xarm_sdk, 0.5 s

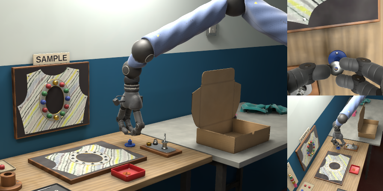R 879 45 51, 0 0 -100, 90 -43 0, 10, tips 0 -18 158, 15 16 160, -15 12 160. Camera 10 1419 526, 50 -84 -19, -86 -51 2
arm.set_servo_cartesian([878.5, 45.3, 50.8, -180.0, -0.1, 64.7])
arm.set_gripper_position(54)
arm.move_thumb(0.0, -18.2, 158.4)
arm.move_index(15.2, 15.8, 160.4)
arm.move_middle(-15.2, 11.9, 160.3)

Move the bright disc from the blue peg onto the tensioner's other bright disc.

arm.set_servo_cartesian([800.5, 41.9, 92.6, -179.9, 0.3, 66.2])
arm.set_gripper_position(0)
arm.move_thumb(0.0, -16.2, 157.4)
arm.move_index(15.2, 13.0, 159.1)
arm.move_middle(-15.2, 9.3, 158.7)
